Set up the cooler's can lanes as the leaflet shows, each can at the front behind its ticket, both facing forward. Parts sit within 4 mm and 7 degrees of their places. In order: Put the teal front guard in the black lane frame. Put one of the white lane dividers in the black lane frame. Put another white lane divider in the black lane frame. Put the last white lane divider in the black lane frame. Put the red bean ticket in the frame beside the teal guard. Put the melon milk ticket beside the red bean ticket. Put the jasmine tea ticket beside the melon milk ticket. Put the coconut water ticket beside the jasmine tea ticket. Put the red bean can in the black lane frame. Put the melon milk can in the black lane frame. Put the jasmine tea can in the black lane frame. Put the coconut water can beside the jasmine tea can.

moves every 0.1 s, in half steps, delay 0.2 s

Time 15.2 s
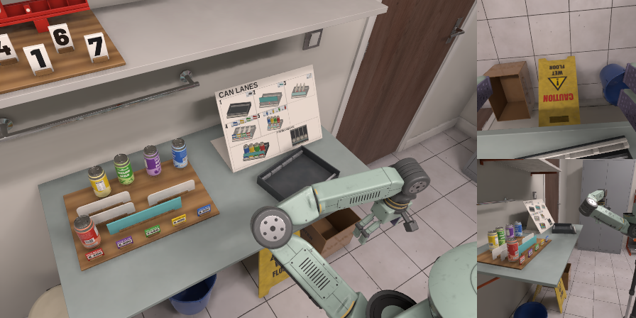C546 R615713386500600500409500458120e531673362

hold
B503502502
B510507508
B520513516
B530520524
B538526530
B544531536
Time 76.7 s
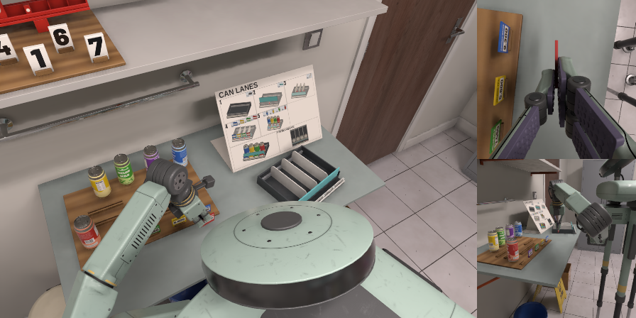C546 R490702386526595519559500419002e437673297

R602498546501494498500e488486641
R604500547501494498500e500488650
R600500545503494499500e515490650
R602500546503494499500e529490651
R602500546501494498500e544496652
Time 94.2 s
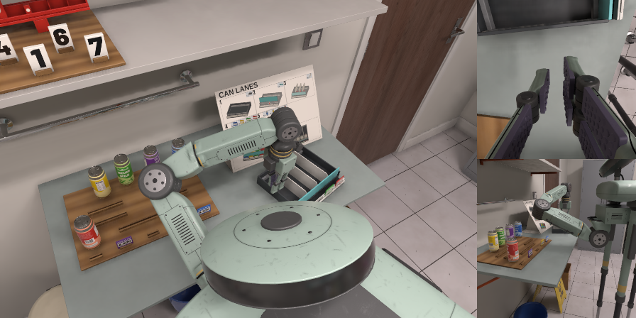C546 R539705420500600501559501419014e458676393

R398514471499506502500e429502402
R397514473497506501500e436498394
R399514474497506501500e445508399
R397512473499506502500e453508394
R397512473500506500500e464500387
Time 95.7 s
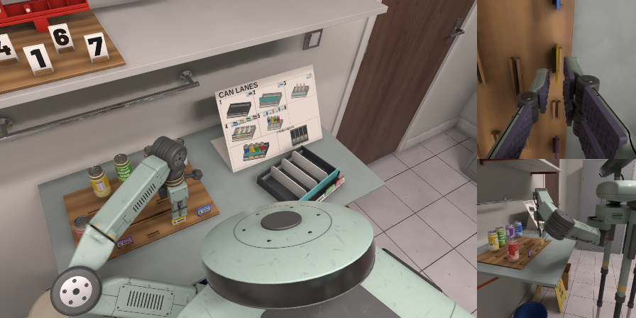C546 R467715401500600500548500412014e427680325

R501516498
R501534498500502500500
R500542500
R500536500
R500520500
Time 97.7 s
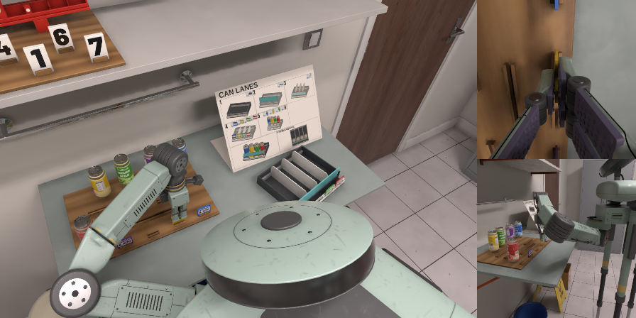C546 R468719401500600500547500412002e426683324

R591470508
R603472510500498500500
R607476512501494498500e524462571
R610480510501494498500e522478588
R610482510501494498500e525492602
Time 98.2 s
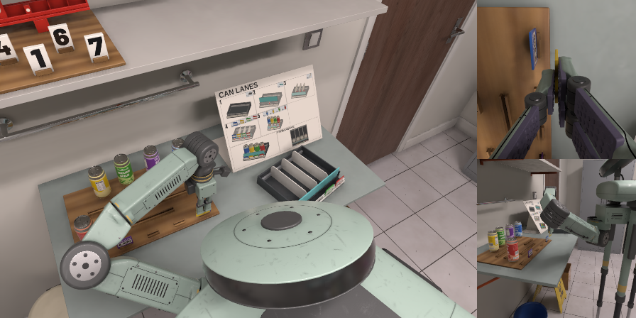C546 R489712403499600500548501412002e431671335

R609482512499492497500e533496609
R611482513499490497500e543492609
R610484515501492498500e554492609
R607486516501492498500e561498607
R609490517501490498500e572498603
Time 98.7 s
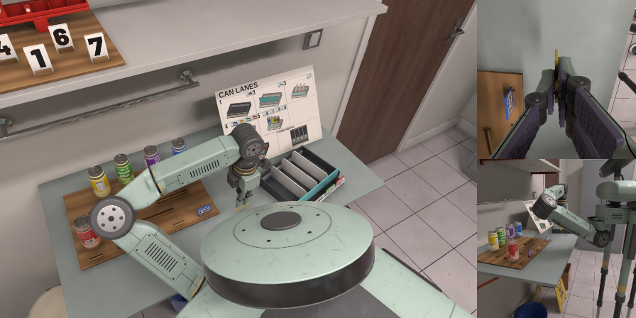C546 R519707406499600500554500416002e440667362

R609492519501490498500e579502599
R608494520501492498500e587510596
R606500526501492498500e590510584
R606510531501492498500e594502569
R604516536501492498500e595516569
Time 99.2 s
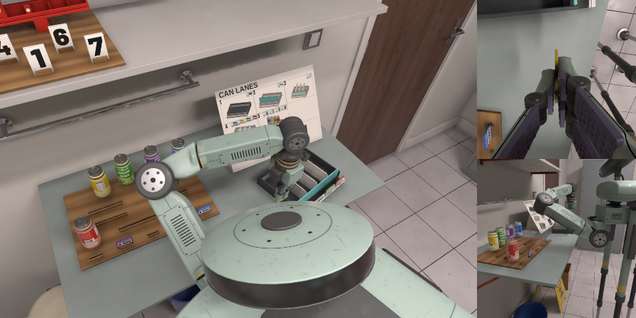C546 R548704410499600500561500421002e460667389

R597526542503492499500e590524561
R590538546503492499500
R579542546501494498500
R565542542501496498500
R540540530
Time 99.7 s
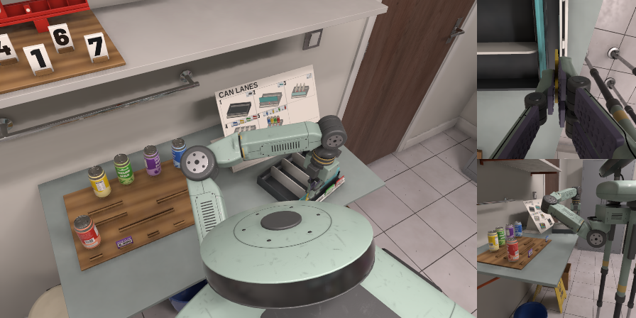C546 R574711420499600500567500425002e486670406

R519536516
R504520506
R499506502
hold
R499500502500498500500
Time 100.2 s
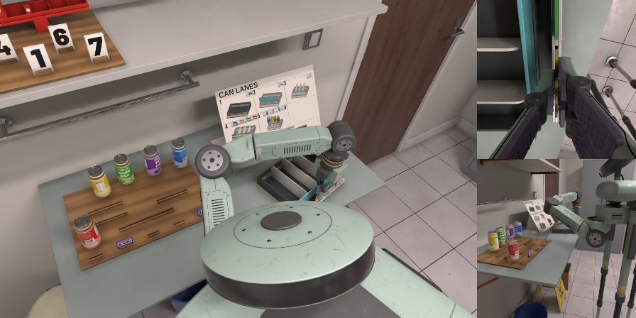C546 R582719425500600500567500426002e495673410

hold
hold
R500502500
R500506500
R501510498500502500500
R500512500
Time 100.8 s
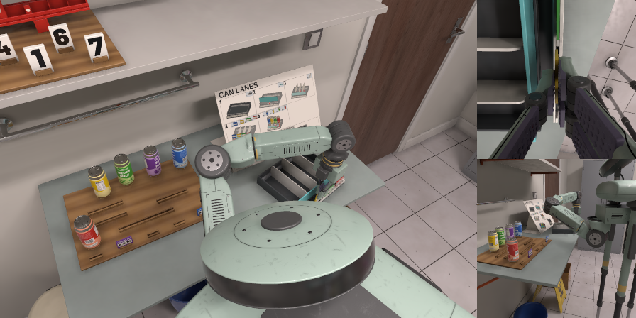C546 R582719426500600500568500427002e495673410

R500512500
R500512500
R500512500
R500512500
R500510500
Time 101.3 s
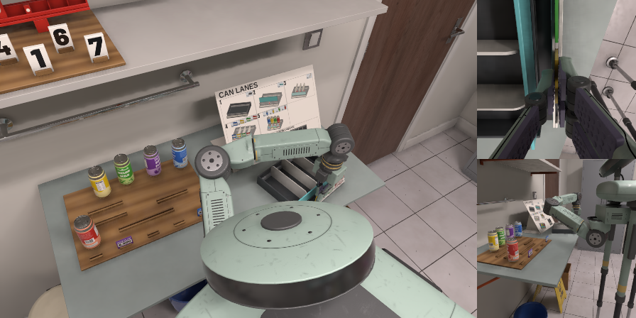C546 R582722426500600500568500426002e494674410

R500510500
R500510500
R500508500
hold
hold
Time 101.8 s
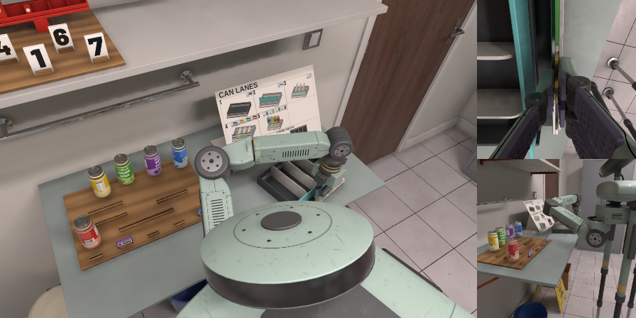C546 R582724426500600500568500426002e494676411

R500500500
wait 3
R500500500500500500510
R500502500500500500508
hold
R500502500
hold
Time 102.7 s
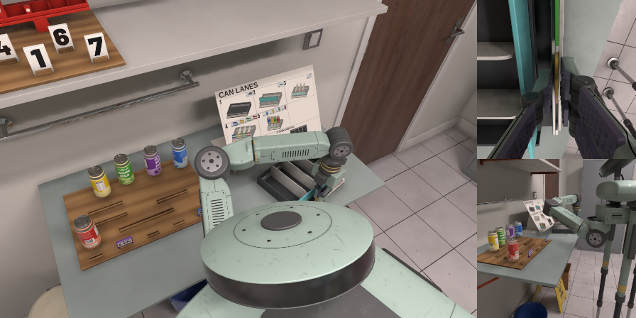C546 R582725426500600500568500426012e494676411

hold
R500476500
R496450499
R486428497
R470426495
R445436492
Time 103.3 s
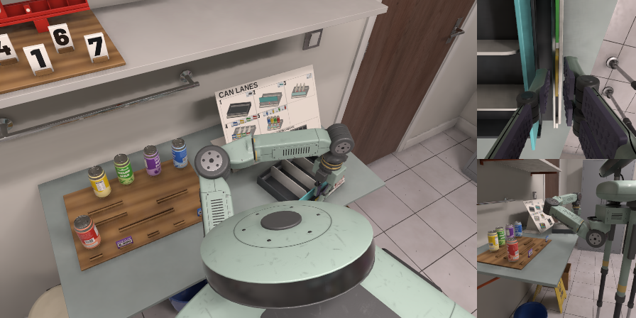C546 R582720425500600500567500426014e494673410

R423454487500502500500
R407474485500504500500
R398492482500506500500
R393502482499508502500
R391506481499510502500e409532463
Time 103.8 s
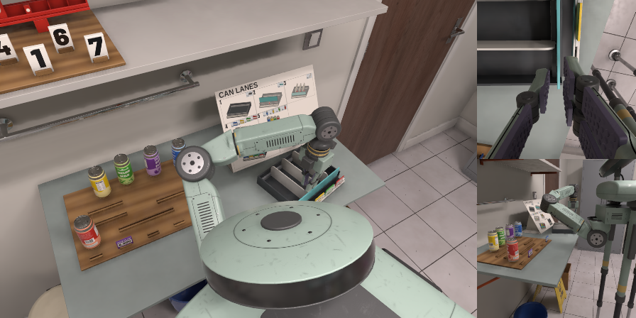C546 R566705423501600501566500425014e481668403

R391510481497510501500e412540462
R391512483497510501500e414538451
R393512484499510502500e418514430
R393514484499510502500e420510419
R394514485499510502500e427504412
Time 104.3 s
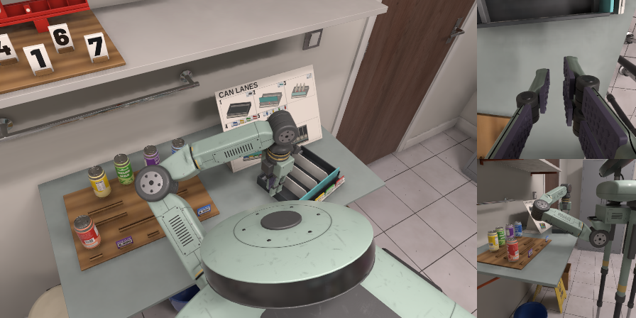C546 R537706418501600500560500420014e456676392

R394516487499510502500e433498401
R392516486499510502500e442504400
R393516484499508502500e451504399
R396516485498508499500e459510407
R403516486499506502500e469506413
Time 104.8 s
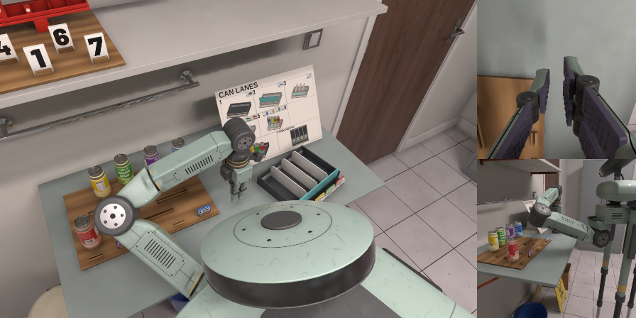C546 R508710414500600501552500415014e436678367

R433520491499504502500e483498433
R459520495e491496456
R482512497
hold
hold
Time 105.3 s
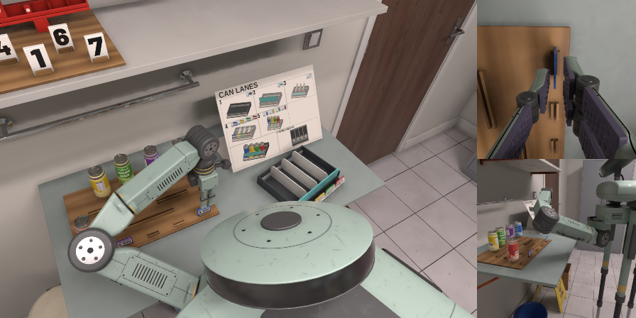C546 R487715411500600500548500412014e429679347

hold
R499516502500502500500
R499534502502502501500
R500540500
R501534498
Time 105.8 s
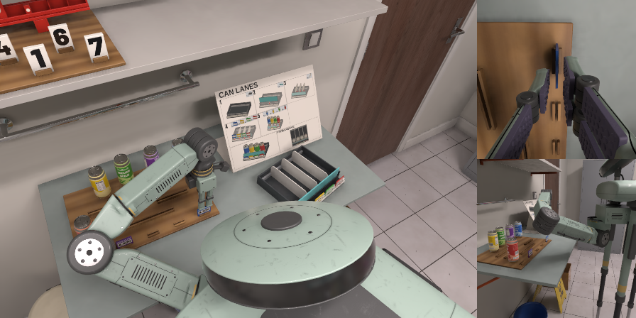C546 R486718411500600500547500412014e429680346

R500522500
hold
hold
R500498500500500500486
hold
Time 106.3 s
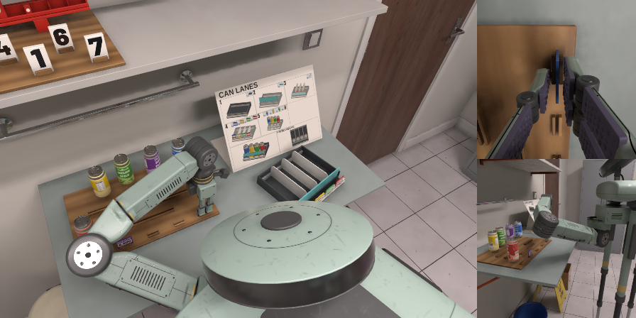C546 R486724411500600500547501412014e427684346

hold
hold
hold
hold
hold
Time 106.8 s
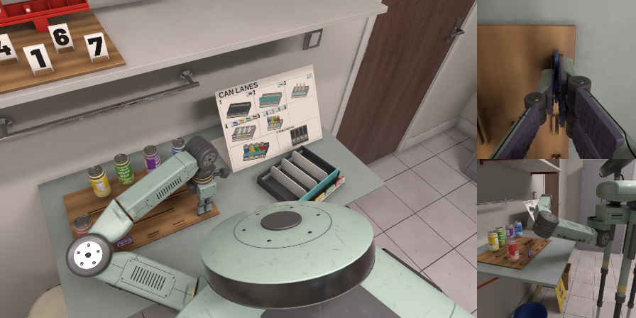C546 R486724411500600500547501412003e427684346

hold
R500484500
R502468501
R511460500
R528458500
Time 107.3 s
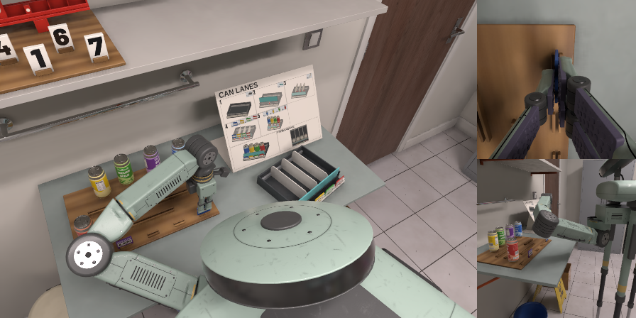C546 R486722411500600500547500412002e427683346

R556458498
R582462498
R595470498
R599476500
R601478499499498497500e543480577
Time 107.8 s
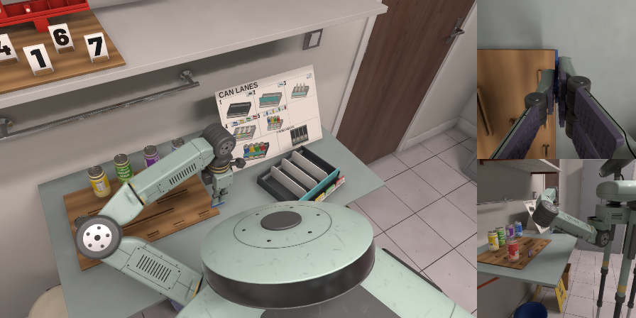C546 R500711411499600501547501412002e433674353

R604480497499494497500e547488585
R601484499501490498500e553492585
R603484499500488500500e560496590
R603488499501488498500e567502588
R601492499501486498500e573504582
